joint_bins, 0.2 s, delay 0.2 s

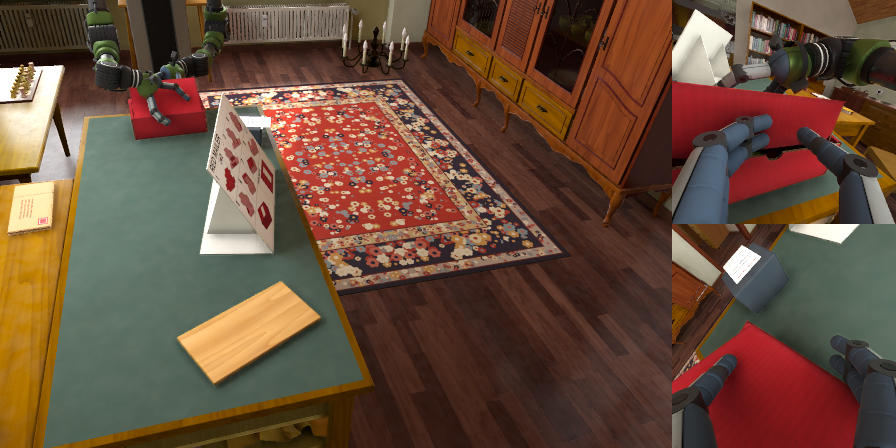R joints -2 34 63 73 -100 54, 692 -24 94, 31 66 -69, 62 -68 -37, 102, tips 0 -61 145, 12 58 147, -12 58 147. L joints -21 -13 105 92 -42 9, 537 -53 112, 92 -40 -6, -39 -91 14, 28, tips 0 23 145, 12 -21 146, -12 -23 147. Torso joints 566. Base. Camera 2459 -90 942, -74 29 -61, 32 95 6

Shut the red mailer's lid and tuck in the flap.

128 127 129 128 128 128 176 128 128 128 128 128 128 128 128 128 127 127 128 129 129 126 62 128 128 128 128 127 128 128 128 128 128 128 128 128
